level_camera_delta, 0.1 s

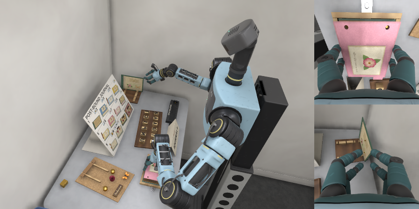R 18 919 1377, -68 61 41, 37 -21 91, 16, tips 19 -16 131, 19 16 131, -19 16 131, -19 -15 131. L 96 1037 709, 0 100 1, -98 0 19, 111, tips 18 64 131, 19 -63 131, -19 -64 131, -19 64 131. Base. Camera 1083, 6 64 76, 100 -9 0

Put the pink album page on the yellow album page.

R500500500500500500499t500500500i500500500m500501500r500500500 L499503499500500499485t500495502i500510503m500508502r500493502 B500500500
